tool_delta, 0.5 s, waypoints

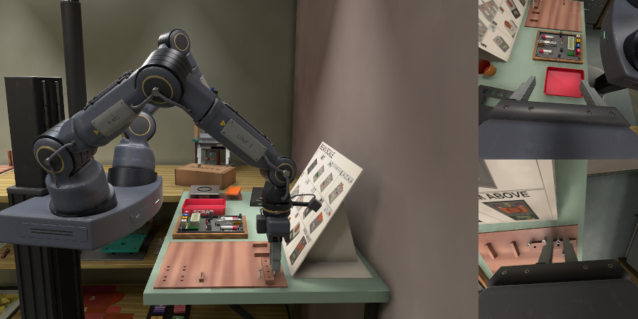R 87 409 837, 0 100 0, 3 0 -100, 19. L -92 284 1374, 3 71 -71, -100 0 -3, 90. Base. Camera 443, 0 19 98, 100 -1 0

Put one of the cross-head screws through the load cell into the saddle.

R500500504500500500481 L500500500 B500500500
